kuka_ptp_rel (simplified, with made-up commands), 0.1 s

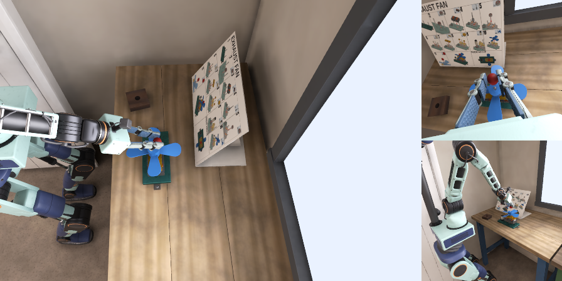R joints 88 33 72 138 -9 -7 144, 512 -78 194, 71 20 -68, 27 -96 0, 26. Torso joints 355. Base. Camera 568 -545 1058, 12 46 -88, 99 -11 8

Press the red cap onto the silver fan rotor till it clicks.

PTP_REL {A1 0.08, A2 0.00, A3 0.07, A4 0.03, A5 -0.01, A6 0.00, A7 -0.01}
GRIP(12.9)
